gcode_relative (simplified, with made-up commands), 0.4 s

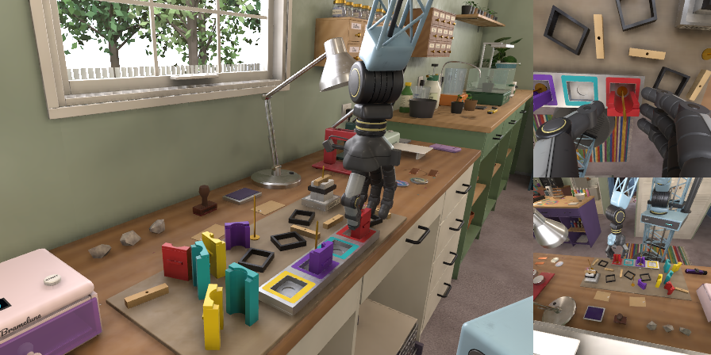R 632 -52 83, 2 -3 -100, 45 -89 4, 60, tips 0 -42 176, 30 40 178, 0 41 178, -30 40 178. Camera 32 463 415, 86 -40 -32, -42 -91 1

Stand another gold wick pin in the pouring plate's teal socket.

G91 G1 X6.6 Y-5.5 Z63.4 A0.1 B-0.6 C1.5 S48.9
M100 (thumb) 0.0 7.2 0.0
M100 (index) 0.0 -7.2 0.0
M100 (middle) 0.0 -6.9 -0.1
M100 (ring) 0.0 -7.2 0.0
